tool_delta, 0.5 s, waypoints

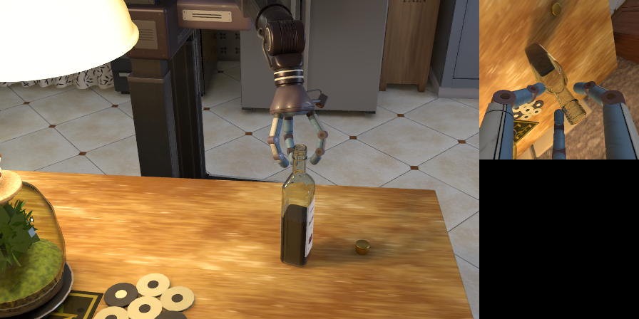R 103 615 999, 8 87 -48, 15 -49 -86, 52, tips 0 -33 147, 30 17 147, -29 17 146. Camera 867, -1 52 85, 100 2 0

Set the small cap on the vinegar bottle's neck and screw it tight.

R502483490499501499506t500497500i503501500m497502500
